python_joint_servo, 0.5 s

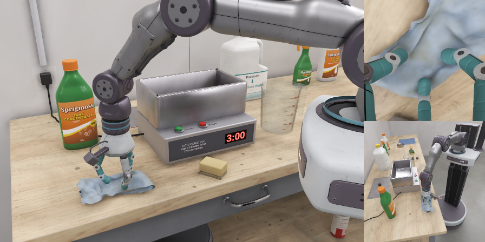R joints 1 73 67 38 36, 529 -8 24, 3 0 -100, 80 -60 3, 40, tips 0 -27 124, 23 13 123, -23 13 123. Torso joints 800. Camera 165 571 461, 31 -86 -40, -94 -34 -1
arm.servo_j([0.019, 1.280, 1.174, 0.655, 0.626])
arm.gripper.move(0.040)
arm.move_thumb(0.000, -0.027, 0.124)
arm.move_index(0.023, 0.013, 0.123)
arm.move_middle(-0.023, 0.013, 0.123)
torso.move(0.800)

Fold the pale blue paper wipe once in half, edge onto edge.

arm.servo_j([0.022, 1.317, 1.142, 0.648, 0.623])
arm.gripper.move(0.050)
arm.move_thumb(0.000, -0.032, 0.123)
arm.move_index(0.028, 0.016, 0.123)
arm.move_middle(-0.028, 0.016, 0.123)
